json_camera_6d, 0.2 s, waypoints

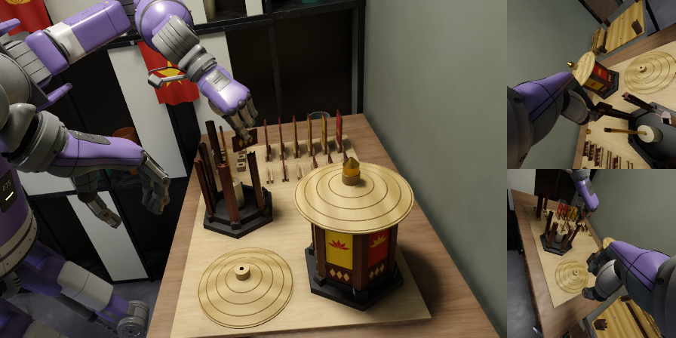R -165 54 478, 15 83 54, 76 -45 47, 34, tips 15 22 124, 21 72 125, 4 71 125, -12 72 122. L -19 -72 721, 40 66 63, -59 -34 73, 0, tips 15 -38 124, 16 -53 126, 7 -44 64, -10 -42 57. Base. Camera 564, -15 -83 -54
{"right": {"position": [-0.165, 0.054, 0.478], "rotation": [-0.633, -0.337, 0.697, 0.759, -0.448, 0.473], "gripper": 0.034, "thumb": [0.015, 0.022, 0.124], "index": [0.021, 0.072, 0.125], "middle": [0.004, 0.071, 0.125], "ring": [-0.012, 0.072, 0.122]}, "left": {"position": [-0.019, -0.072, 0.721], "rotation": [-0.697, 0.668, -0.260, -0.595, -0.336, 0.730], "gripper": 0.000, "thumb": [0.015, -0.038, 0.124], "index": [0.016, -0.053, 0.126], "middle": [0.007, -0.044, 0.064], "ring": [-0.010, -0.042, 0.057]}, "base": [0.000, 0.000, 0.000]}

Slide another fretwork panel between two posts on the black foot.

{"right": {"position": [-0.165, 0.054, 0.478], "rotation": [-0.633, -0.337, 0.697, 0.759, -0.449, 0.472], "gripper": 0.035, "thumb": [0.015, 0.022, 0.124], "index": [0.021, 0.072, 0.125], "middle": [0.004, 0.072, 0.125], "ring": [-0.012, 0.072, 0.122]}, "left": {"position": [-0.034, -0.057, 0.704], "rotation": [-0.747, 0.632, -0.206, -0.524, -0.369, 0.768], "gripper": 0.000, "thumb": [0.016, -0.046, 0.122], "index": [0.017, -0.044, 0.123], "middle": [0.007, -0.044, 0.064], "ring": [-0.010, -0.042, 0.057]}, "base": [0.000, 0.000, 0.000]}
